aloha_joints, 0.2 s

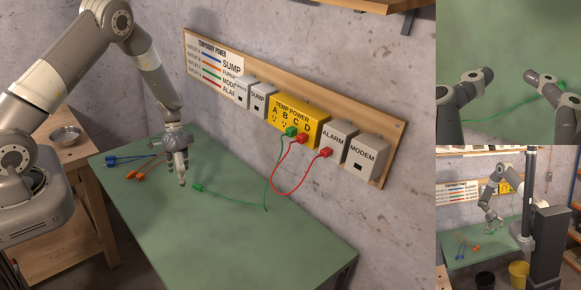R joints -19 52 7 100 -49 61 -36, 522 105 123, -13 -44 -89, 31 83 -46, 41, tips 0 -33 176, 30 125 157, 0 31 178, -30 125 157. Torso joints 984. Camera 150 -733 887, 44 70 -57, 84 -54 -1
[-0.331, 0.909, 0.117, 1.751, -0.862, 1.059, -0.631, 0.27, 0.000, -0.033, 0.176, 0.030, 0.125, 0.157, 0.000, 0.031, 0.178, -0.030, 0.125, 0.157, 0.984]

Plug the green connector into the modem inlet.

[-0.241, 0.928, 0.157, 1.690, -0.769, 1.126, -0.701, 0.27, 0.000, -0.034, 0.175, 0.030, 0.124, 0.158, 0.000, 0.032, 0.178, -0.030, 0.125, 0.157, 0.984]
